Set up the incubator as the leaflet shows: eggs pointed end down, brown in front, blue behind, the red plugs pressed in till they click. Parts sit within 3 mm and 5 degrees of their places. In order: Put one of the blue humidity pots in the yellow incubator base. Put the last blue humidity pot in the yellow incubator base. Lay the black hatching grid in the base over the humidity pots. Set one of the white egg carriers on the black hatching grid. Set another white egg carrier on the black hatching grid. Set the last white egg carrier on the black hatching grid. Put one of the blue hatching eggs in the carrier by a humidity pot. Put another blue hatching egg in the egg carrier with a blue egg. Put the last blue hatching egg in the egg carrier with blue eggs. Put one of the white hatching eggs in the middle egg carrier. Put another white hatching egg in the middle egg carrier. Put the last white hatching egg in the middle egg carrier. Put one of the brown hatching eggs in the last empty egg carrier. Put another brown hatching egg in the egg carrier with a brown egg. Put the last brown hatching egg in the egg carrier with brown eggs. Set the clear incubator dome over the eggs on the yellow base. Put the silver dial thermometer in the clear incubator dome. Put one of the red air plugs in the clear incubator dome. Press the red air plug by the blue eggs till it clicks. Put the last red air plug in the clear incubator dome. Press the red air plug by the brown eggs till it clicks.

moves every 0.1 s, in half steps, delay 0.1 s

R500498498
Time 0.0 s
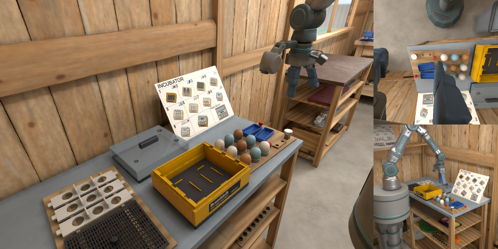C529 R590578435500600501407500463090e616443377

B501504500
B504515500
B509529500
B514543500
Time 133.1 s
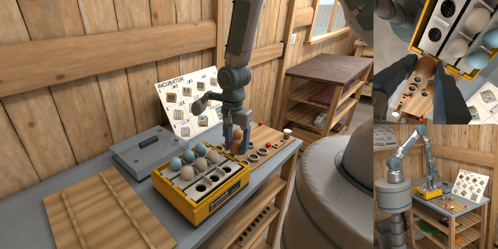C529 R529613406500600500420500559041e547458383

R422474412
R422472414
R424476416
R429494423
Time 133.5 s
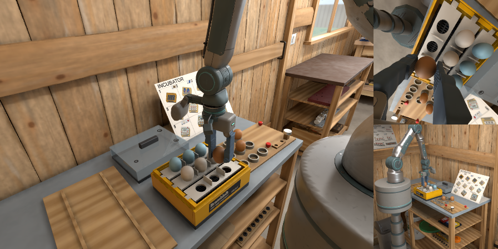C529 R513608389500600501419500559041e538454368

R440516434
R459542455
R478556474
R493552489500498502500
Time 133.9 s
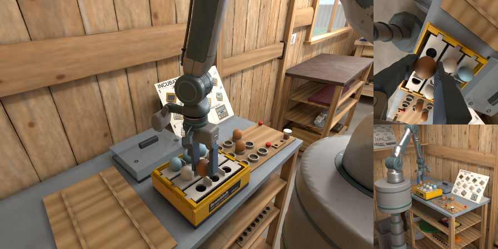C529 R501611375500600501419500559041e529457360

R500536496
R502516498
R502504498
hold
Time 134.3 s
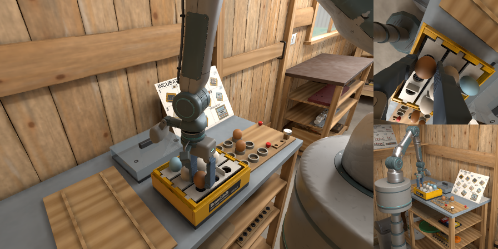C529 R500619374500600500418500558041e523463362

hold
R502504498500502500500
R502512498
R502518498
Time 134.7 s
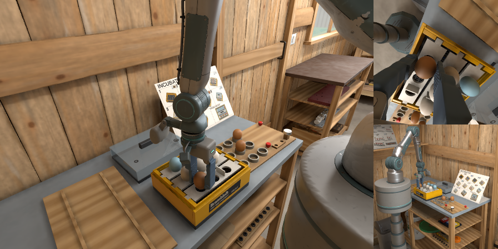C529 R499620374500600500419500559041e522464362

R502516500
R502510500
hold
hold
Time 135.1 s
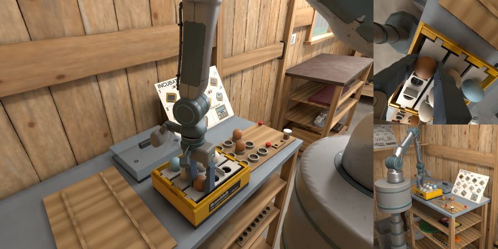C529 R499623374500600500419500559041e520467363

R502500498500500500508
hold
hold
hold
hold
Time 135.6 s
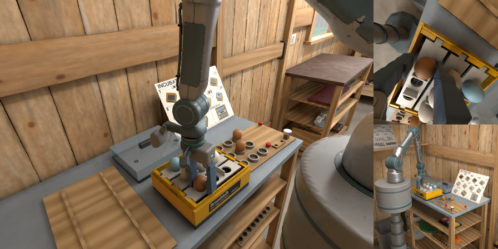C529 R499623374500600500419500559049e520467363

R502496500
hold
hold
R502498500
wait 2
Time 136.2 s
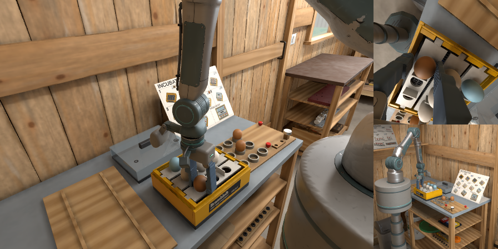C529 R499623374500600500419500559049e520467363

hold
hold
hold
R504496498
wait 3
R504482498
R504462500
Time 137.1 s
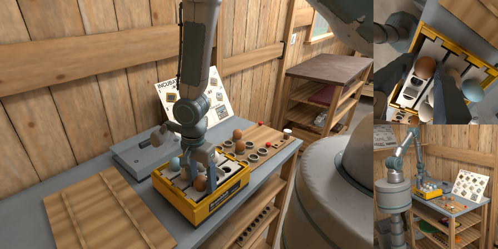C529 R499623374500600500419500559049e520467363

R506440504
R511428511
R524434532
R540450555
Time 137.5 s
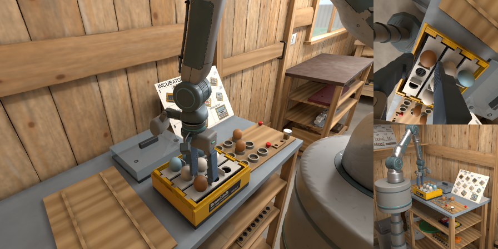C529 R500611376500600500419499559049e527459361

R553476580
R562494593
R563506599
R565510599
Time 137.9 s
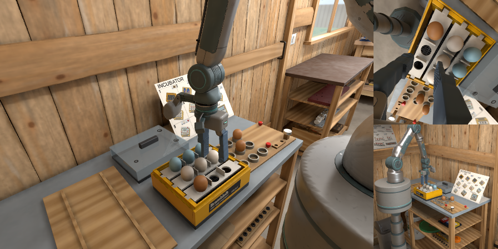C529 R511607392500600500419500559049e537454368

R565512599500502498500
R567512599
R567512599
R567512599502500500500
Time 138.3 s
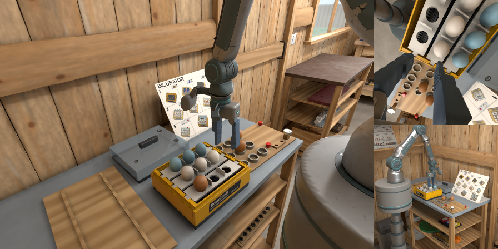C529 R524610412500600499420501559049e546458381

R565512599
R565514599502502500500
R562520595
R556530586
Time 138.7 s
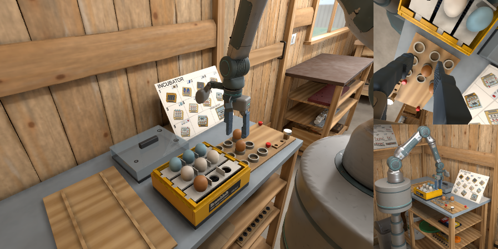C529 R537613432500600499420500560049e555462393

R542546565
R525558540
R511554517
R504536504
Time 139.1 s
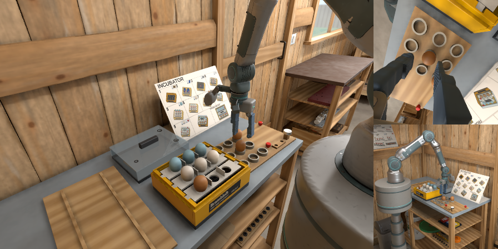C529 R545623444500600499420500560049e561472403

R502516498
hold
R500498498502500500500
hold
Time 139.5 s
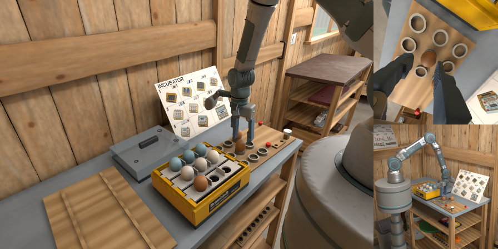C529 R545626444500600500420500560049e560476406

hold
R498508500
R498520500
R498536500
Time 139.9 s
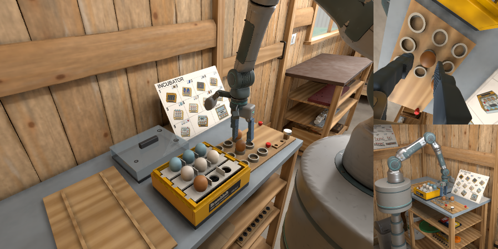C529 R545627444500600500420500560049e560476406

R500544498
R502542496
R502530496
R502518496
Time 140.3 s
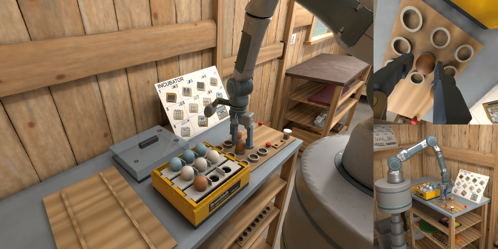C529 R545636444500600500420500560049e558483410

R502512496
hold
hold
R502498498
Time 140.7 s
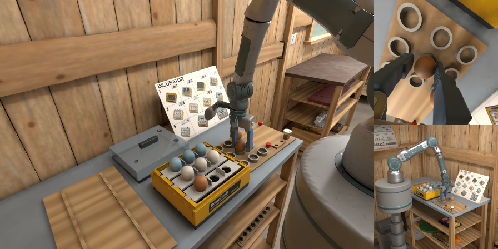C529 R545638444500600500420500560049e558485411

R502498498502500500490
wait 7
R498498498
hold
hold
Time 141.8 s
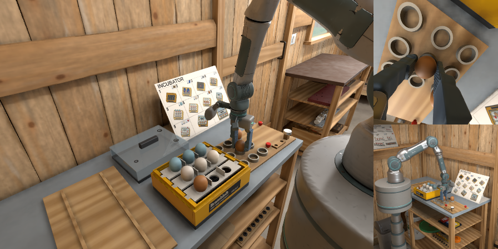C529 R545638444500600501420499560041e558485411

R498480498
R498460496
R495434490
R492422475
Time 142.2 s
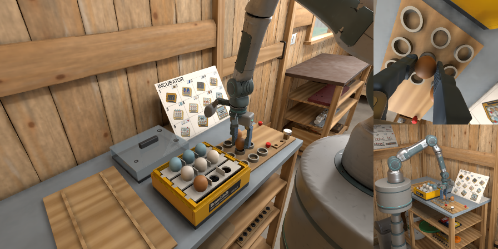C529 R545634444500600501420499560041e558482409

R477420454
R465430429498498500500
R452446412
R445456402
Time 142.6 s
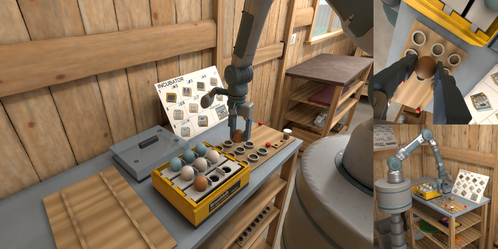C529 R540619434500600501420499559041e557469400

R443464398
R443464396
R445466398498498500500
R445466398
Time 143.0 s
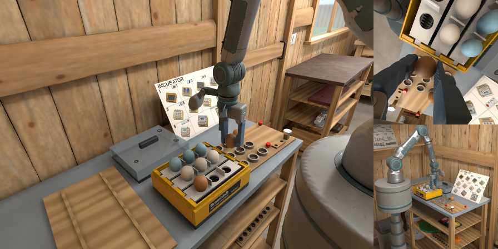C529 R528612414500600501420499559041e549460387

R445466396
R445470398
R450492408
R459518425
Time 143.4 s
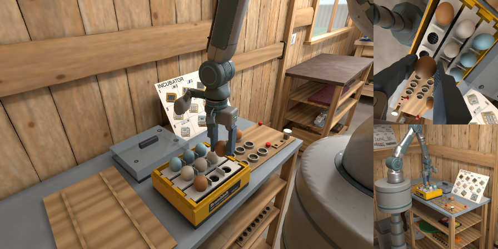C529 R516606394500600501419500559041e542454372

R473546450
R486558473
R497552488
R500536494
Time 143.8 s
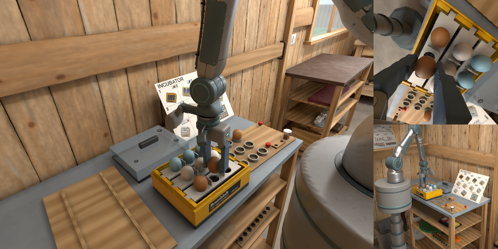C529 R511616385501600500419500559041e532459369

R502516498500498502500
hold
hold
hold
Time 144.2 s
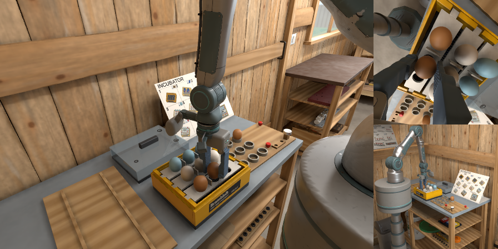C529 R511619384500600500418500558041e529463371

R502498498
hold
R504498498
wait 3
R502506498500502500500
R502512498
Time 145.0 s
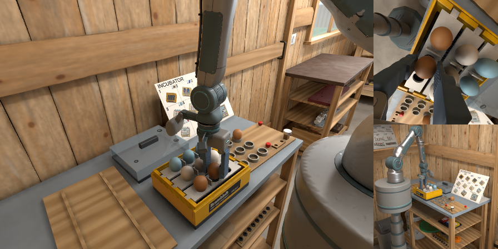C529 R511619384500600500419500558041e529463371

R502518498
R502516500
R504510500
R502502500
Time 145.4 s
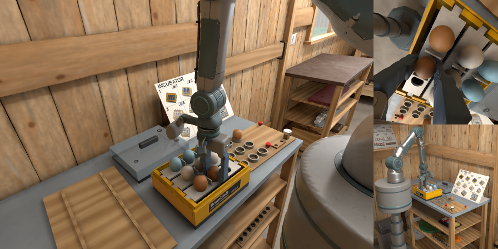C529 R511623384500600500419500559041e527466372

hold
hold
R502500498502500500508
hold
hold
